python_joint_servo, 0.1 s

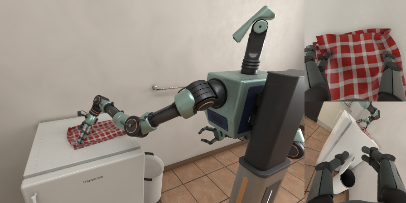R joints -38 5 120 90 -68 -52, 277 -32 845, 32 94 -12, 70 -15 70, 30, tips 0 -24 145, 12 23 147, -12 23 146. L joints 36 37 61 -3 -87 157, 549 680 875, 4 59 -81, 100 -6 1, 126, tips 0 77 145, 12 -94 135, -12 -72 147. Torso joints 670. Camera -395 687 1419, 83 -43 -35, -44 -90 4
right.servo_j([-0.671, 0.081, 2.088, 1.571, -1.190, -0.909])
right.gripper.move(0.030)
right.move_thumb(0.000, -0.024, 0.145)
right.move_index(0.012, 0.023, 0.147)
right.move_middle(-0.012, 0.023, 0.146)
left.servo_j([0.624, 0.653, 1.059, -0.051, -1.512, 2.734])
left.gripper.move(0.126)
left.move_thumb(0.000, 0.077, 0.145)
left.move_index(0.012, -0.094, 0.135)
left.move_middle(-0.012, -0.072, 0.147)
torso.move(0.670)

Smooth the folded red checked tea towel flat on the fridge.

right.servo_j([-0.671, 0.080, 2.088, 1.570, -1.191, -0.909])
right.move_thumb(0.000, -0.024, 0.146)
right.move_index(0.012, 0.024, 0.146)
left.servo_j([0.663, 0.627, 0.996, -0.104, -1.511, 2.694])
left.move_index(0.012, -0.094, 0.136)
